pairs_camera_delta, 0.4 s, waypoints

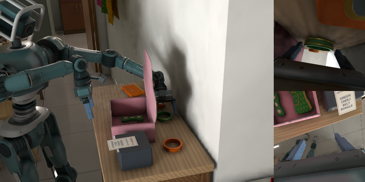R -190 79 1326, 18 89 42, 10 41 -91, 91. L 136 114 1580, 12 87 -48, 99 -10 7, 100. Base. Camera 801, -5 -91 -42

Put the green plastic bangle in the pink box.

R: position x=+0 y=+1 z=+0 | L: position x=+0 y=+4 z=+2 rotation rx=+0.2 ry=+0.1 rz=+0.4 grip=-27 | base forward=+0 left=+0 turn_left=+0.0
